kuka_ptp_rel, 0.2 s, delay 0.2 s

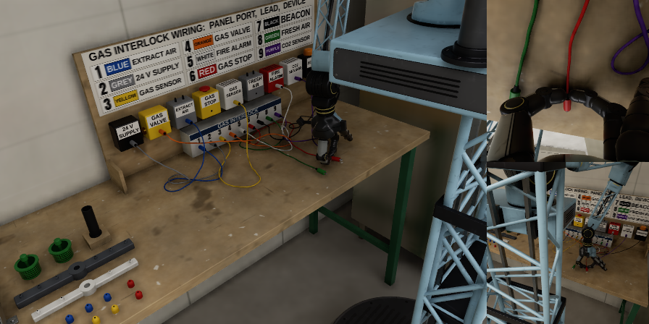R joints 35 77 14 119 54 -25 -8, 443 -160 5, -6 -8 -99, 27 -96 7, 3, tips 0 -15 158, 30 125 157, 0 12 161, -30 124 157. Torso joints 831. Base. Camera -261 834 757, 65 -55 -53, -69 -72 -9

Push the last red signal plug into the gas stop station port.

GRIP(0.0)
SET_thumb({thumb_x 0.0, thumb_y 9.1, thumb_z -4.0})
SET_index({index_x 0.0, index_y -6.6, index_z 5.6})
SET_middle({middle_x 0.0, middle_y -13.0, middle_z -7.3})
SET_ring({ring_x 0.0, ring_y -6.5, ring_z 5.8})
